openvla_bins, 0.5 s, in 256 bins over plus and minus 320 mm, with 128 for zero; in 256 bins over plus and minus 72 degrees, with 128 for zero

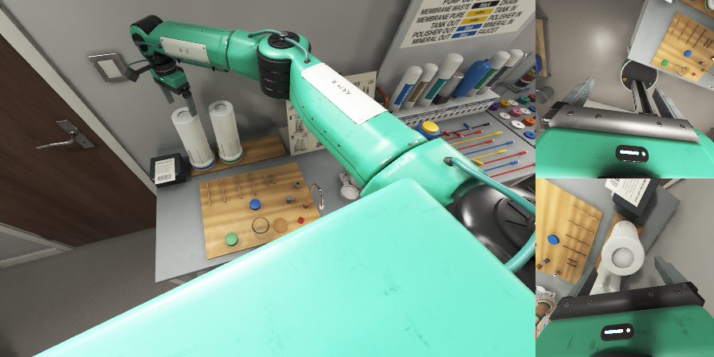R -292 -247 690, 1 55 83, -80 -49 33, 107. L -419 12 228, 0 55 84, 90 -36 24, 110. Base. Head -25 57. Camera 747, 0 -55 -84

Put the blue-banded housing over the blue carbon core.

128 135 135 128 128 128 249 128 128 128 128 128 128 255 128 128 128 128 128
